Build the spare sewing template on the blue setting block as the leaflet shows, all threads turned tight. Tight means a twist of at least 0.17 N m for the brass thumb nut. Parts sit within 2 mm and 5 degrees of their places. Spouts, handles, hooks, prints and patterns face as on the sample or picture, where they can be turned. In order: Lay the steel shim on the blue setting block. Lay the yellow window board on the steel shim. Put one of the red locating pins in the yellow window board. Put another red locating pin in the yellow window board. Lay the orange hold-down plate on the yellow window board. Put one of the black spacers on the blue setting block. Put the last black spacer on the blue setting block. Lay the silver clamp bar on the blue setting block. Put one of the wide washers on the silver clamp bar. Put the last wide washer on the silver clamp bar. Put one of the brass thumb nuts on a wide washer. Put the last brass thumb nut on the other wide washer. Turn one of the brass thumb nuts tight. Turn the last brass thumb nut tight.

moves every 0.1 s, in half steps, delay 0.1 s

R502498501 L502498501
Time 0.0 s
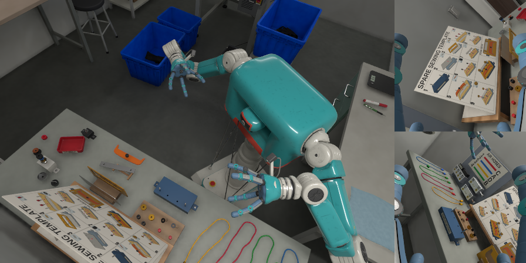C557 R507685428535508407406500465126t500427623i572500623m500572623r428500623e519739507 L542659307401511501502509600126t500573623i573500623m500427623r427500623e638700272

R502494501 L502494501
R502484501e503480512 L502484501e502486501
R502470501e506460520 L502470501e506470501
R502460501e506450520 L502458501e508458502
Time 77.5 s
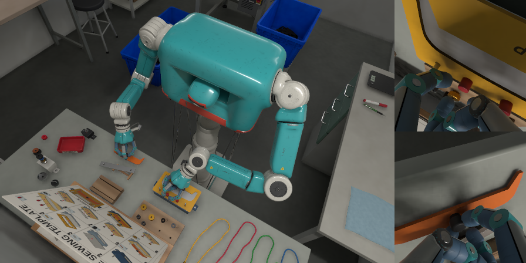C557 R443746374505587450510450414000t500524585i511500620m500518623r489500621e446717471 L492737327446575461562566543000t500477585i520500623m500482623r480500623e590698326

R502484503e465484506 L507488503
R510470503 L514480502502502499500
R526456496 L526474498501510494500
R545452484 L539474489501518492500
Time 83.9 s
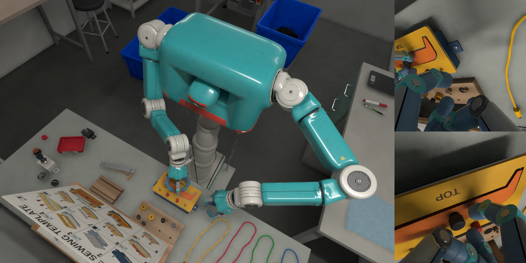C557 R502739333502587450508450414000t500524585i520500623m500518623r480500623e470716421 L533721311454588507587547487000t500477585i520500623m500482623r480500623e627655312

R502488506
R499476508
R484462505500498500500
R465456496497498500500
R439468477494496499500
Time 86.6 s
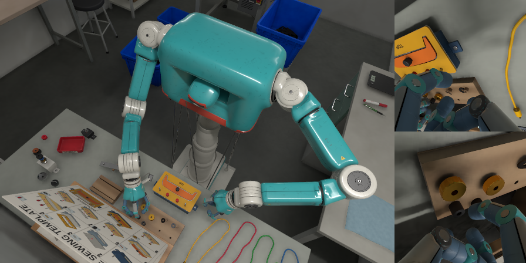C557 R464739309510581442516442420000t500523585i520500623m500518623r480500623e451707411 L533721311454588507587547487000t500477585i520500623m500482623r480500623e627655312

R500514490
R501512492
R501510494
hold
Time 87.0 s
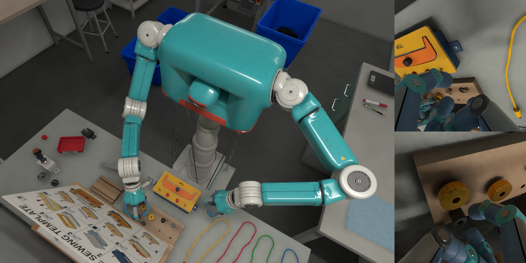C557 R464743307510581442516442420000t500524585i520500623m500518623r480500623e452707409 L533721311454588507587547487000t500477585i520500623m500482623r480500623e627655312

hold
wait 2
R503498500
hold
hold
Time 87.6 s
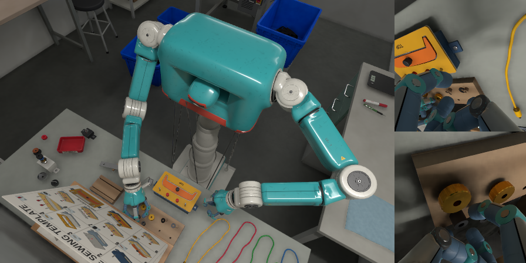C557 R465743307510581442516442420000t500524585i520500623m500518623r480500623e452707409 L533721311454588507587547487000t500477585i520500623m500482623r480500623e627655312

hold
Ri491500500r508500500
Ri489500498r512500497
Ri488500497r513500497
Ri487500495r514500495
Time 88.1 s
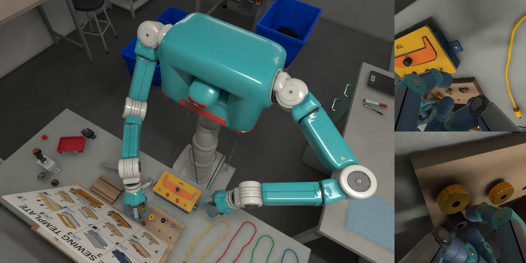C557 R465743307510581442516442420000t500524585i513500623m500518623r487500623e452707409 L533721311454588507587547487000t500477585i520500623m500482623r480500623e627655312

Ri487500495r513500495
Ri487500495r514500494
Ri486500494
hold
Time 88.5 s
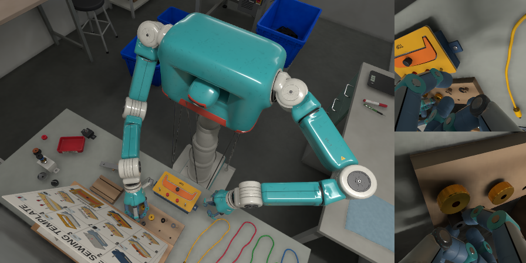C557 R465743307510581442516442420000t500523585i512500623m500518623r489500623e452707409 L533721311454588507587547487000t500477585i520500623m500482623r480500623e627655312

hold
R502488506
R504478509
R511462519
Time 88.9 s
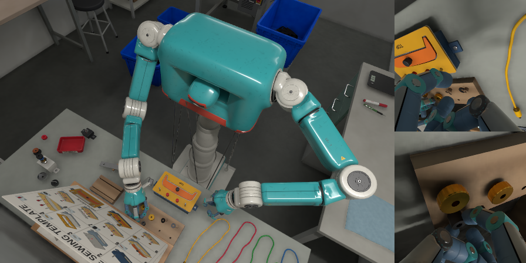C557 R465742307510581442516441421000t500524585i511500624m500518623r489500624e452707410 L533721311454588507587547487000t500477585i520500623m500482623r480500623e627655312

R520450530
R532450548500504500500
R547460565500506500500
R553466573500508500500
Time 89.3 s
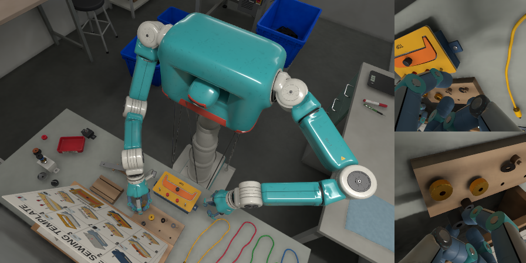C557 R470732315509581442514441420000t500524585i511500624m500518623r489500624e453711416 L533721311454588507587547487000t500477585i520500623m500482623r480500623e627655312

R553470573500508500500
R550474565500506500500
R542482554500506500500
R527496534
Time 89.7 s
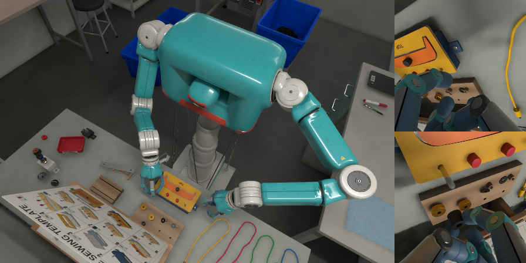C557 R481727330506581441510441420000t500524585i511500624m500518623r489500624e459716424 L533721311454588507587547487000t500477585i520500623m500482623r480500623e627655312

R512510516500502500500
R504510505
hold
hold
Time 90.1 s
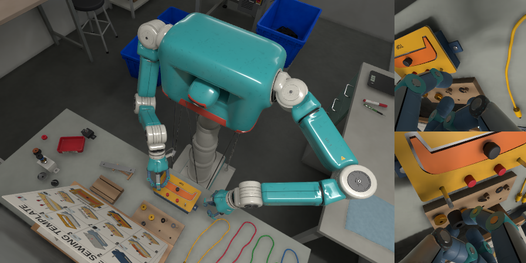C557 R484728333505581441509441420000t500524585i511500624m500518623r489500624e460717426 L533721311454588507587547487000t500477585i520500623m500482623r480500623e627655312

hold
R500500500
R502504499
R503508498
R503508500
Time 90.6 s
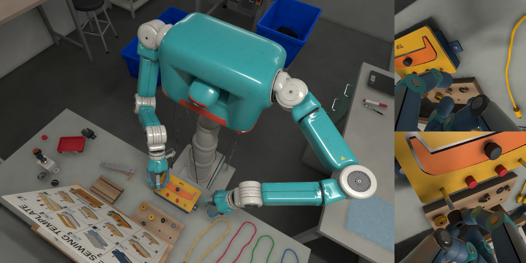C557 R484729333505581441509441420000t500523585i511500624m500518623r489500624e460717426 L533721311454588507587547487000t500477585i520500623m500482623r480500623e627655312

R501508502
R500510500
R500510500
R501510502
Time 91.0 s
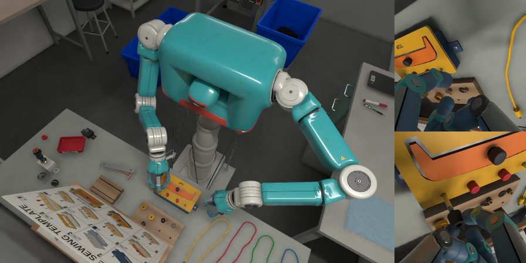C557 R484732333505581441509441420000t500524585i511500624m500518623r489500624e460717427 L533721311454588507587547487000t500477585i520500623m500482623r480500623e627655312

R501508502
R501508502
R501508502
R500510500
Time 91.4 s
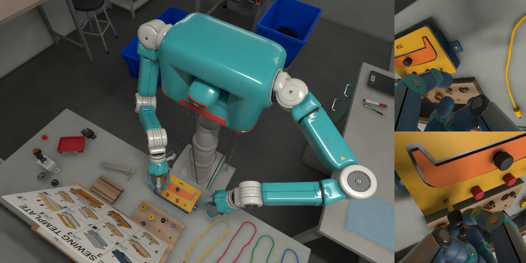C557 R484734333505581441509441420000t500524585i511500624m500518623r489500624e460718428 L533721311454588507587547487000t500477585i520500623m500482623r480500623e627655312

R500510500
R501510502
R501508502
R501508502
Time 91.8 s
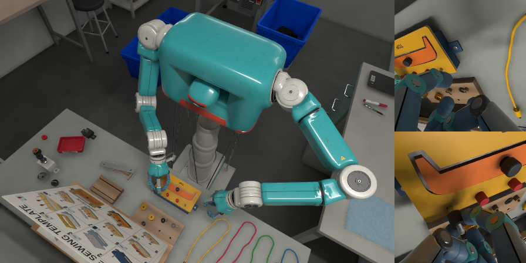C557 R484737333505581441509441420000t500524585i511500624m500518623r489500624e460718429 L533721311454588507587547487000t500477585i520500623m500482623r480500623e627655312

R500506500
hold
hold
hold
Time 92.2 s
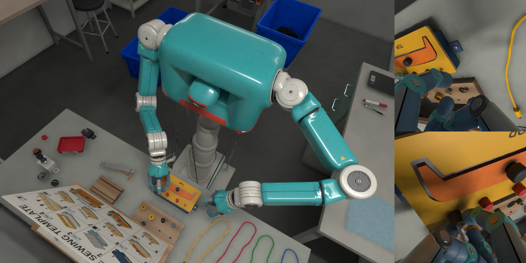C557 R484738333505581441509441420000t500524585i511500624m500518623r489500624e460718429 L533721311454588507587547487000t500477585i520500623m500482623r480500623e627655312

Ri509500499m500511500r491500499
hold
Ri509500499m500510500
Ri509500500r492500500
Ri503500501r497500501
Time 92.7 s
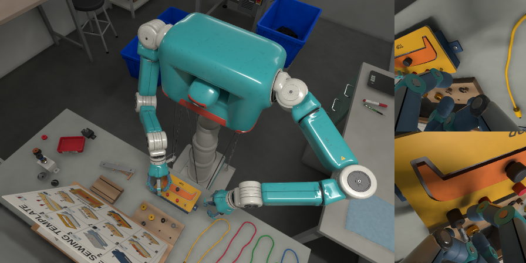C557 R484738333505581441509441420000t500524585i520500622m500529623r480500622e460718429 L533721311454588507587547487000t500477585i520500623m500482623r480500623e627655312

Ri500500501r499500501
hold
Ri498500500r501500500
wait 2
R501486504 L488500501499494498500
R502472506 L476502500496486498500
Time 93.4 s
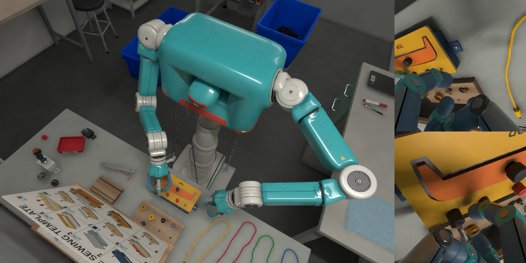C557 R484737333505581441509441420000t500524585i520500623m500530623r479500623e460718429 L532721311454589506588546488000t500477585i520500623m500482623r480500623e627655311

R499452508502500499500 L462506498494476499500
R494442512503498500500 L452508498494468499500
R477458519505486504500 L444508498493464500500
R458484523510472507500 L443506500491464501500
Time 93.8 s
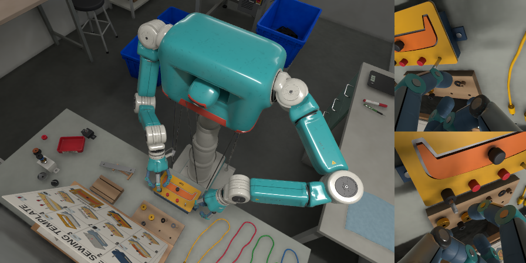C557 R482728335507582443513443419000t500524585i520500623m500530623r479500623e457717427 L522723310455589492589546505000t500477585i520500623m500482623r480500623e617662309

R446502527510466507500 L444508498492464503500
R443506527510466507500 L444508498492464503500
R443506527509466506500 L444508498491464504500
R443508527509464506500 L444506498490466507500
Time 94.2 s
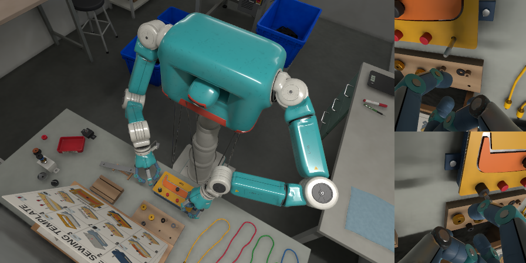C557 R470729341516587453536451421000t500524585i520500623m500530623r479500623e444713429 L510725309457587475584549525000t500477585i520500623m500482623r480500623e604672309

R441508528508464504500 L444508498491466509500
R443506527508464504500 L444508498491464509500e432536515
R444506528507464503500 L444508498490466510500e431534518
R443508527507466503500 L444508498490466510500e432532522
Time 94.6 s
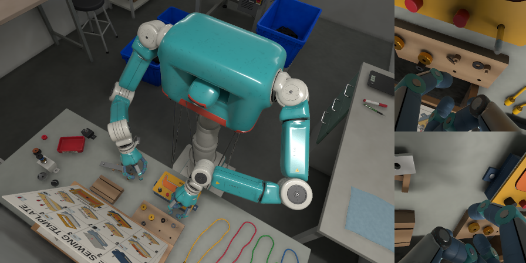C557 R458732347525590464558457431000t500523585i520500623m500530623r479500623e432708433 L498727308460582459571556542000t500477585i520500623m500482623r480500623e590680312

R443508527506464501500 L446510500491466511500
R443508527504464499500 L444508498489468513500
R444508528504464499500 L444510498489468515500
R444508528503464500500 L446508500489470515500
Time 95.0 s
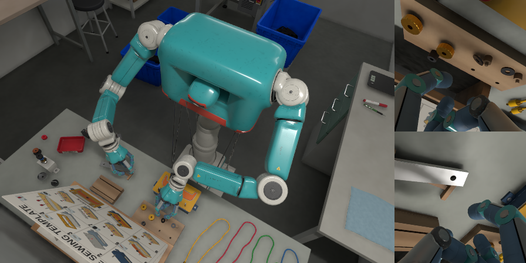C557 R445734353533591475574459447000t500524585i520500623m500530623r479500623e423703436 L486730306464575444554566553000t500477585i520500623m500482623r480500623e575686319

R443508527502464499500 L447510499489470515500
R447510526502464496500 L448512496489470515500
R461518521502464496500 L455520493489470518500
R479526515502464496500 L466524490487472519500
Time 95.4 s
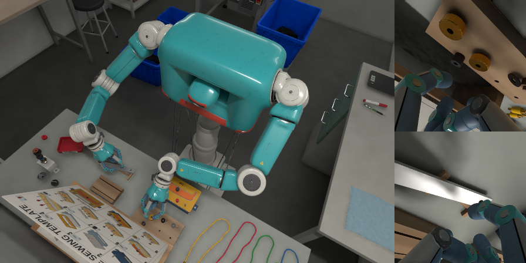C557 R434737359540591487585458468000t500524585i520500623m500530623r479500623e418698437 L475733305470565430532575557000t500477585i520500623m500482623r480500623e561691329

R497526507502472496500 L483524490489480515500
R507520503500480497500 L493520493493486510500
R508512501 L498510494
hold
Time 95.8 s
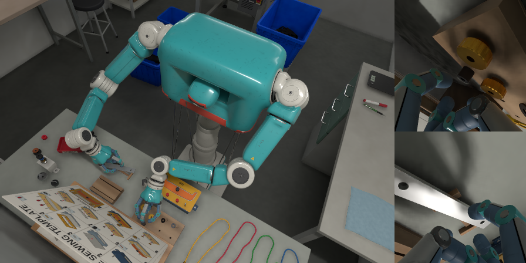C557 R434742360544590494588456481000t500524585i520500623m500530623r479500623e418697435 L472738303474559424519581556000t500477585i520500623m500482623r480500623e557693335

hold
L501498502
Li498500500m500503500r501500501
hold
Lm500503500r501500500
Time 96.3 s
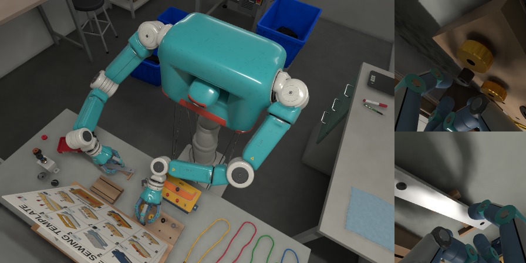C557 R434742360544590494588456481000t500524585i520500623m500530623r479500623e418697435 L472738303474559424519581556000t500477585i519500623m500483623r481500623e557693335

hold
hold
L501496502
hold
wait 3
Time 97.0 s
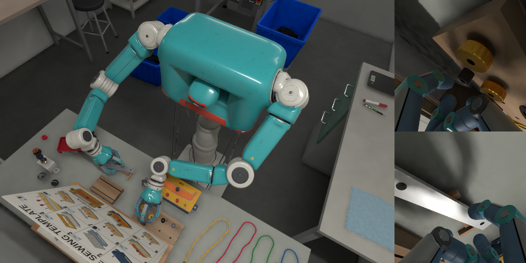C557 R434742360544590494588456481000t500524585i520500623m500530623r479500623e418697435 L472738303474559424519581556000t500477585i518500623m500485623r482500623e557693334

hold
L500504497
L498510494
L497512492e493496500
L497512492
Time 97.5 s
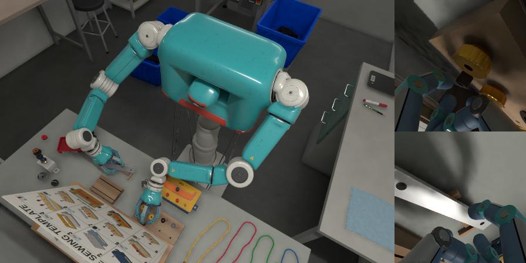C557 R434742360544590494588456481000t500524585i520500623m500530623r479500623e418698435 L472740301474559424520581556000t500477585i518500623m500485623r482500623e556693335

L497510492
L498508497
L500504500
hold
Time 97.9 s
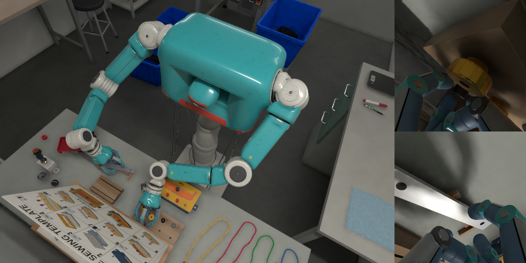C557 R434742360544590494588456481000t500524585i520500623m500530623r479500623e418698435 L471742300474559424519581556000t500477585i518500623m500485623r482500623e555693335

hold
hold
Li492500500r508500500
Li487500497r512500498
Li486500496r513500497
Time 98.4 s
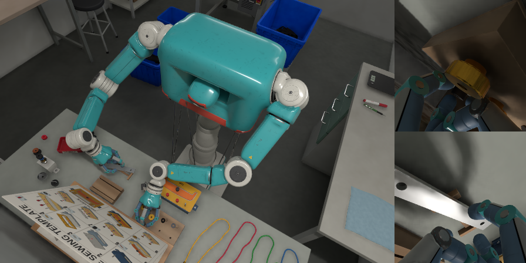C557 R434742360544590494588456481000t500524585i520500623m500530623r479500623e418698435 L471742300474559424519581556000t500477585i513500623m500485623r487500623e555693335

Li485500493r515500494
Li483500491r516500492
hold
Lr516500491
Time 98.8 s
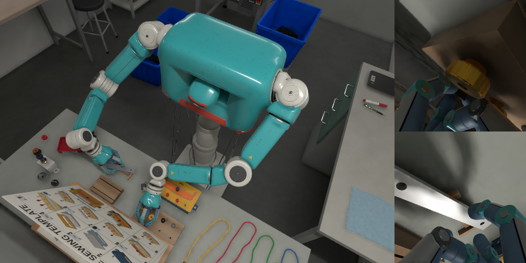C557 R434742360544590494588456481000t500524585i520500623m500530623r479500623e418698435 L471742300474559424519581556000t500477585i511500623m500485623r488500624e555693335

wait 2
L505486506
L509476513
L523472518502508499500
L538470522503518498500
L550472521505528496500
